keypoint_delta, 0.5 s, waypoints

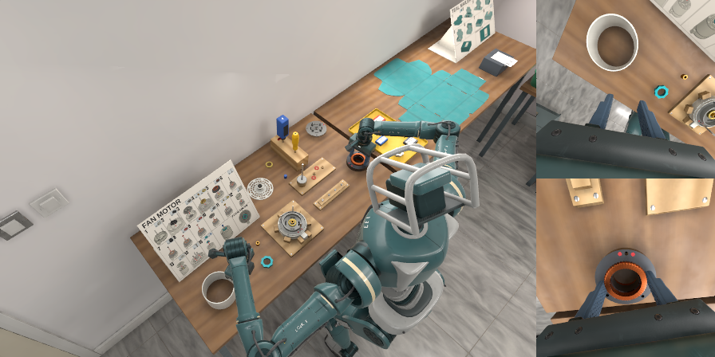R 364 1323 1033, 0 100 0, -73 0 68, 67. L -135 1186 440, 0 100 0, 44 0 90, 43. Base. Camera 2147, -3 82 58, 100 4 0

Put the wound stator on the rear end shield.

R462450460502500518499500482 B500500500
